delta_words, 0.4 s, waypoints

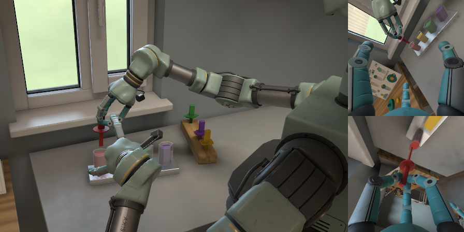R -195 536 976, -57 80 -17, 29 0 -96, 4, tips 0 -16 145, 6 5 143, -3 5 145. L -115 503 761, -29 37 88, 90 43 11, 142, tips 0 82 147, 71 -41 147, -71 -41 147. Base. Camera 759, 3 46 89, 100 -6 0

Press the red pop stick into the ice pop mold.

R left 6 down 5 near 4 tipleft 1 open 44t500536473i463477456m538474451 L right 1 away 1 tipaway 0 B500500500
